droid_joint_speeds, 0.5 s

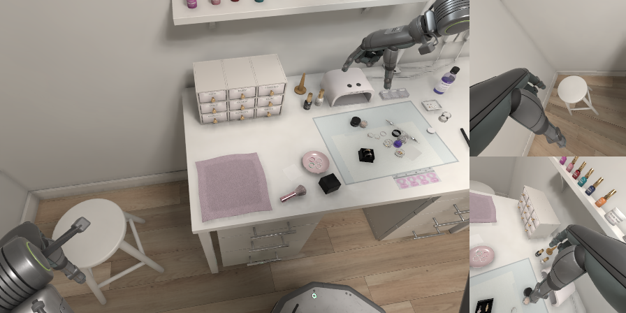R joints -32 94 120 50 -30 46, 422 -590 259, 0 0 -100, 100 0 0, 79, tips 18 -11 147, 18 119 149, 7 52 88, -12 48 79, -26 46 71. L joints 32 13 96 9 -90 10, 728 265 224, 0 0 -100, -100 0 0, 83, tips 18 13 147, 18 -124 148, 7 -52 89, -12 -47 79, -25 -47 71. Torso joints 843. Camera 341 170 818, 33 -45 -83, -81 -59 -1

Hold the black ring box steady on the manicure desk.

[-0.05, -0.38, -0.14, 0.77, 0.09, -1.31, 0.57, 0.000, 0.034, 0.000, 0.000, -0.034, -0.001, 0.000, 0.000, 0.000, 0.000, 0.000, 0.000, 0.000, 0.000, 0.000, 0.00, 0.00, 0.00, 0.00, 0.00, 0.00, 0.27, 0.000, 0.000, 0.000, 0.000, 0.000, 0.000, 0.000, 0.000, 0.000, 0.000, 0.000, 0.000, 0.000, 0.000, 0.000, 0.000]
